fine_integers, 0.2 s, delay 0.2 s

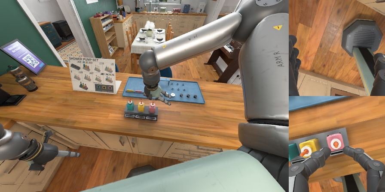R 504 -158 1125, 25 -19 -95, -48 -88 5, 20, tips 0 -19 145, 23 100 132, 0 18 146, -23 102 129. L 298 362 1039, 0 0 -100, 0 -100 0, 126, tips 0 76 145, 23 -74 147, 0 -74 147, -23 -74 147. Base. Camera 131 -15 1588, 65 -14 -75, -22 -98 0
50428,-15751,112491,28970,-7290,4340,1970,0,-1937,14484,2303,9961,13183,0,1803,14634,-2303,10240,12942,29816,36151,103857,-31395,4,-26,12610,0,7574,14486,2303,-7408,14653,0,-7408,14653,-2303,-7408,14653,0,0,0

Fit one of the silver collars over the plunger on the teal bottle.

50455,-15804,112955,28955,-7291,4316,2004,0,-1952,14480,2303,10322,12840,0,1843,14633,-2303,10189,12995,29882,36165,103835,-31393,2,-19,12610,0,7576,14485,2303,-7409,14653,0,-7409,14653,-2303,-7409,14653,-5,-17,-1
